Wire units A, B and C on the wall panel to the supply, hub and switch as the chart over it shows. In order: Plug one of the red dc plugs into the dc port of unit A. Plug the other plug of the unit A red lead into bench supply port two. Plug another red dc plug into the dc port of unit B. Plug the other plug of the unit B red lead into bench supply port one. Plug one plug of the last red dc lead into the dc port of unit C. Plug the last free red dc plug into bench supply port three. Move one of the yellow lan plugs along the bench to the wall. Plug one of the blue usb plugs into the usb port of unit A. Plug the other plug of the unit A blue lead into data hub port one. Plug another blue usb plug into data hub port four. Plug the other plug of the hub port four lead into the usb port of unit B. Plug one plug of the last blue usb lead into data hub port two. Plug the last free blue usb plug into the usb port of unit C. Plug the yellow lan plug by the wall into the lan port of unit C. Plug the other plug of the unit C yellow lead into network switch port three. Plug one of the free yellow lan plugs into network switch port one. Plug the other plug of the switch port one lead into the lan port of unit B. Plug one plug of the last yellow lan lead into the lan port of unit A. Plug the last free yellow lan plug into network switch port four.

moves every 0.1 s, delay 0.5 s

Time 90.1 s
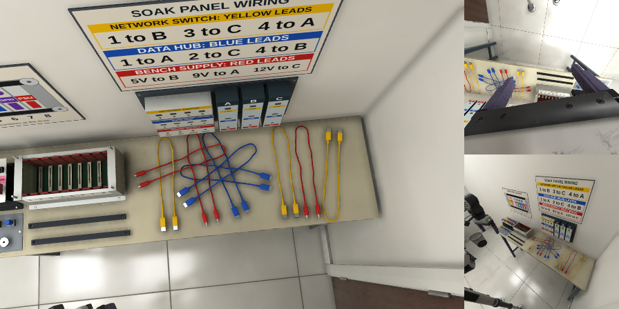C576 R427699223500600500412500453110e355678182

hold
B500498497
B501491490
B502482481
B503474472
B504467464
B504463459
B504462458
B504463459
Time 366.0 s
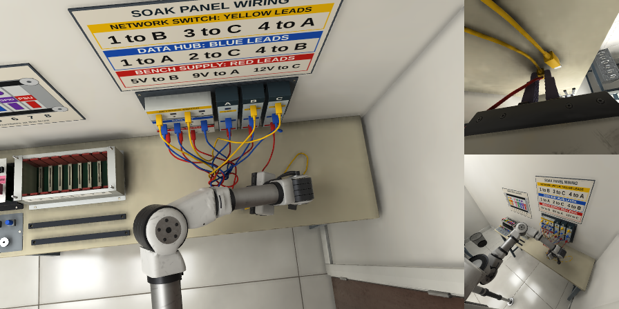C576 R497790296436577504493500400013e458706268

R495507494
hold
hold
hold
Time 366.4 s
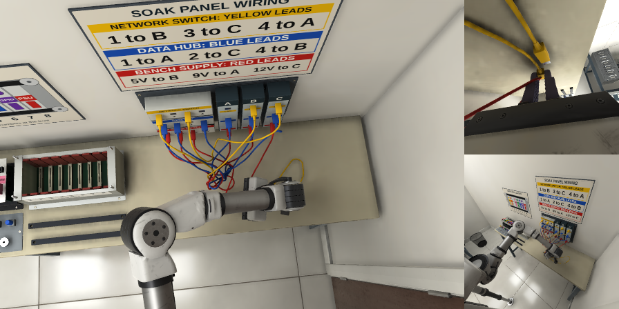C576 R492789292436577505493501400013e453703266

R496505495498500501514
hold
hold
hold
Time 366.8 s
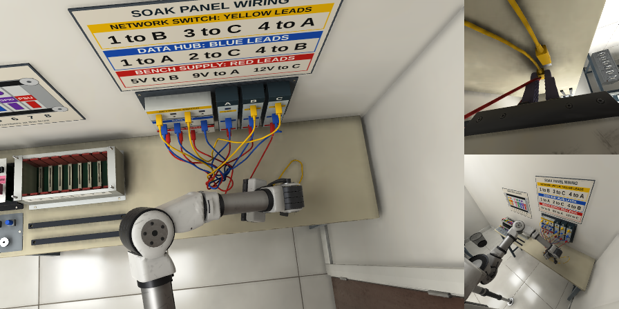C576 R492790292436577505493501400013e452703266

hold
hold
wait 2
R501497496
R506490496
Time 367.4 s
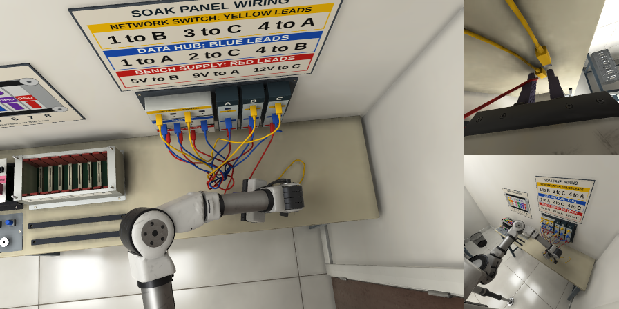C576 R492790291436577505493501400028e452703266

R512482496
R517477498
R518476499
R515479499
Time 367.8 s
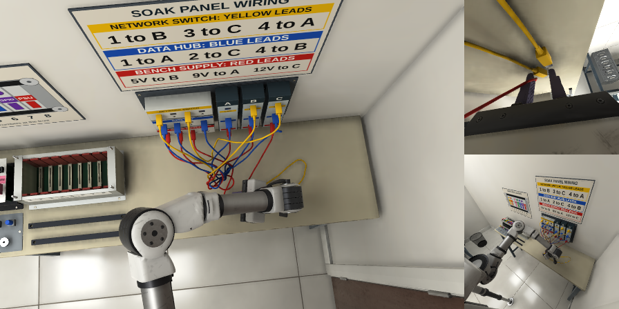C576 R491790291436577505493501400028e452703266

R508488499
R503496500
hold
hold
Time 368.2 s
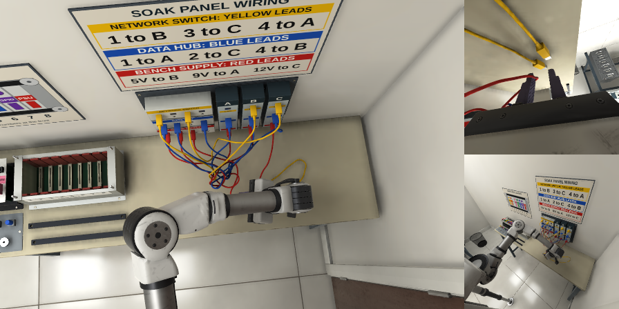C576 R497782290436577504493500400027e454700265

hold
hold
hold
hold
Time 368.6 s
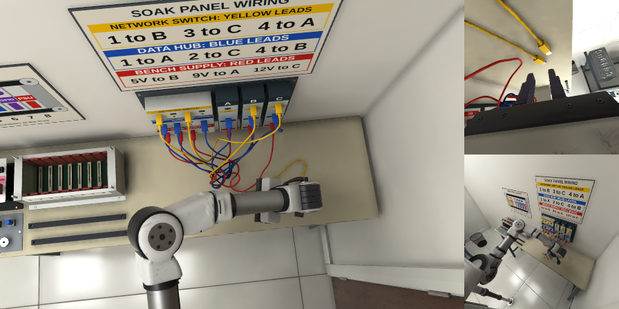C576 R500778289436576504493500400027e457698265

hold
hold
hold
R494502501500499500507
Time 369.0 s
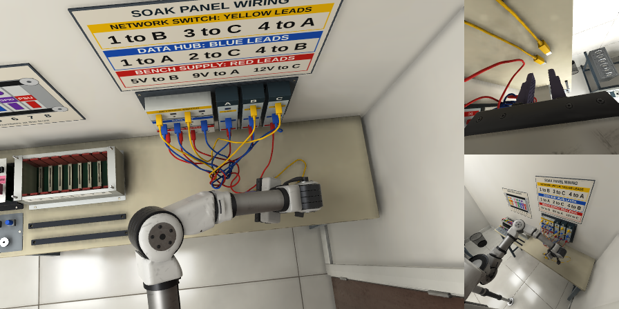C576 R500778289436576504493500400027e457698265

R488505502
R481508503500498500500
R480511503501498500500
R485516502501498500500
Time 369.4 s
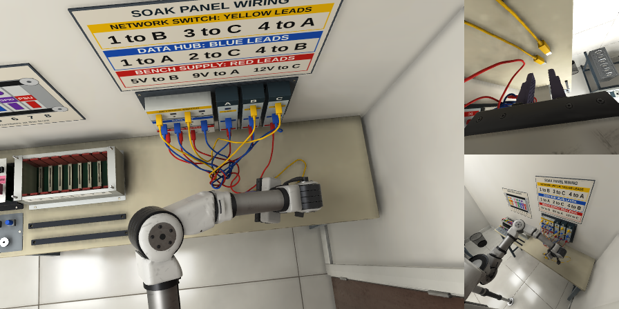C576 R500778289436576504493500400027e457698265

R492520500
R498520501
R502518501
R503514501
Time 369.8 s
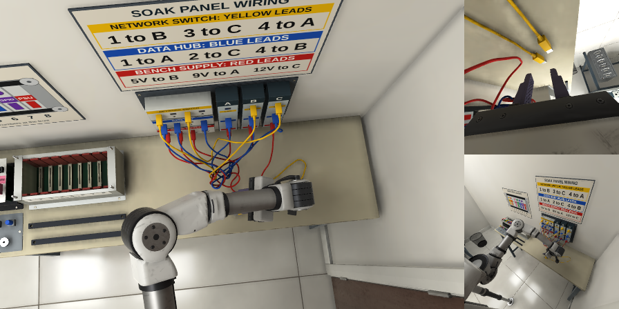C576 R494780290435576503496500400034e454698265

R502510501
R501505501
hold
hold
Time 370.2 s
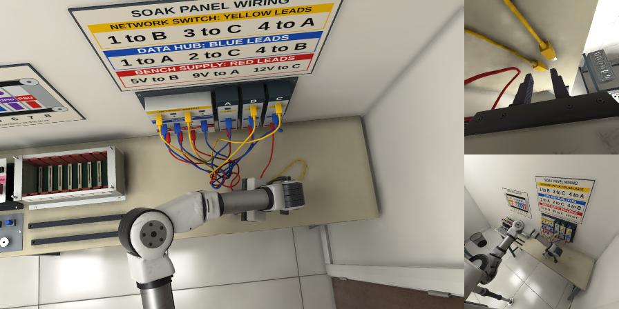C576 R492788291435576502497500400034e452702266

R500500500500500500466
hold
hold
hold
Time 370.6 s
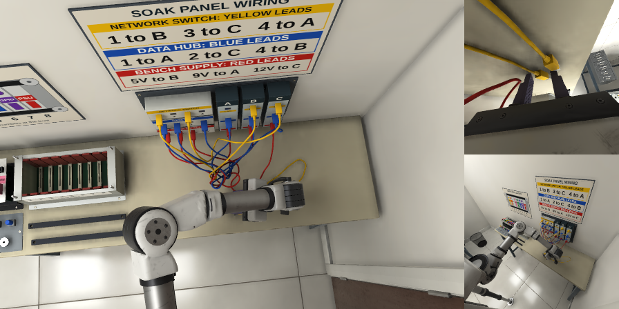C576 R492792291435576502497501400034e453705267

hold
hold
hold
hold
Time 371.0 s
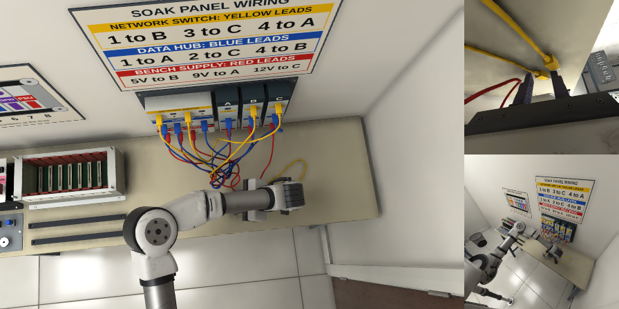C576 R492792291435576502497500400032e453705267

hold
hold
hold
hold
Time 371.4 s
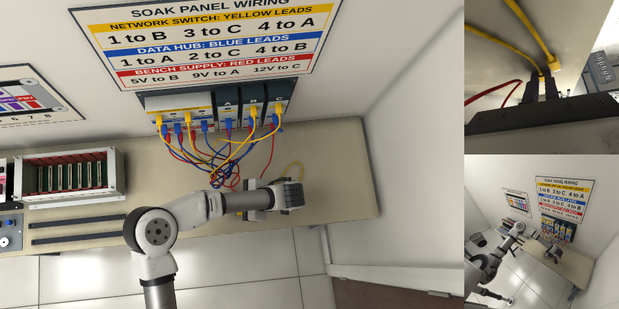C576 R492792291435576502497501400013e453705267

R500495500
R500488499500501500500
R500477495500507500500
R500468491500515500500
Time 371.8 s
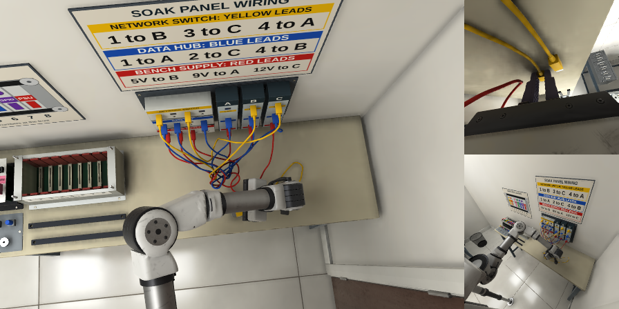C576 R492792291435576502497501400013e453705267

R500463488500527500500
R501461486499536501500e475474482
R503458490500540501500e467482481
R504453496500540501500e459490480
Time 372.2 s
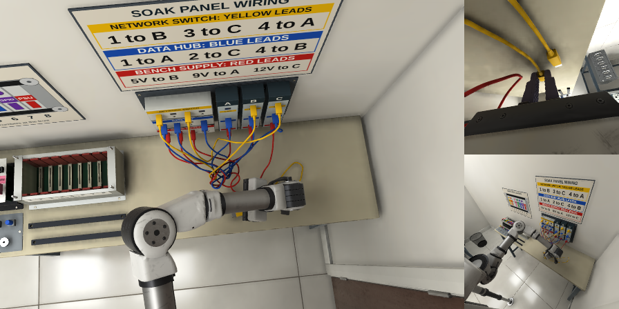C576 R492788291436576503495501400013e453703266

R505446506500536501500e457496480
R505441514500532500500e458498478
R503440525500528500500e462505481
R502442533501526500500e467505482
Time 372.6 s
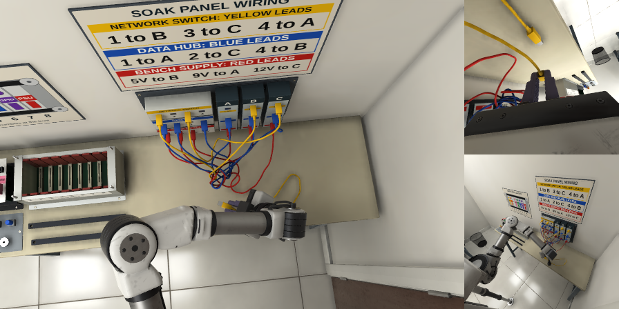C576 R493773286442576529455500411013e446691260

R500451543501524500500e475504484
R500459551500523500500e481514493
R498471557500520500500e487527504
R497483558500516500500e495525509
